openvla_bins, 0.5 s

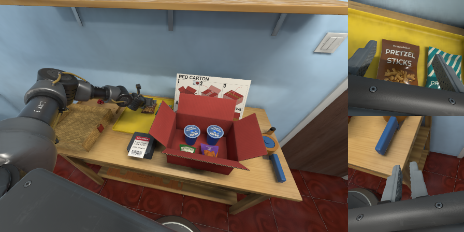R 603 283 435, -22 -11 97, 96 -20 20, 14. L -174 -105 891, 15 -14 98, 98 14 -13, 89. Base. Head 20 46. Camera 653, 0 -70 -72

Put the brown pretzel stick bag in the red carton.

128 128 128 128 128 128 32 128 150 163 128 124 124 206 128 128 128 128 128
